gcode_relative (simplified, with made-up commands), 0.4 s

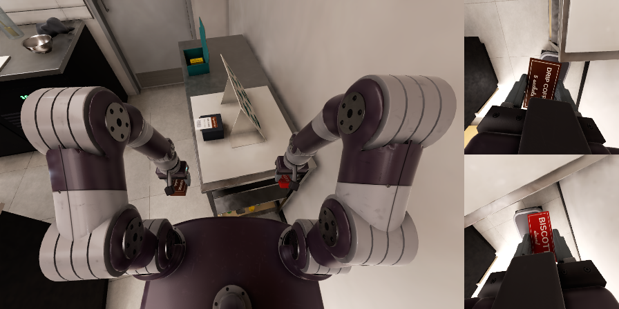R 314 -200 160, 3 0 -100, 0 -100 0, 44. L 304 200 141, 1 0 -100, 0 -100 0, 57. Base. Head 0 57. Camera 11 -3 785, 55 0 -84, 0 -100 0

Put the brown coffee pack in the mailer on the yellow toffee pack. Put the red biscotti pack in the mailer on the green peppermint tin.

T1 G91 G1 X-1.1 Y1.4 Z0.6 A0.0 B0.0 C0.0 S41.5
T2 G91 G1 X-1.0 Y1.4 Z0.0 A-0.1 B-0.1 C0.0 S54.6
M100 (base) -38.9 116.2 -8.8
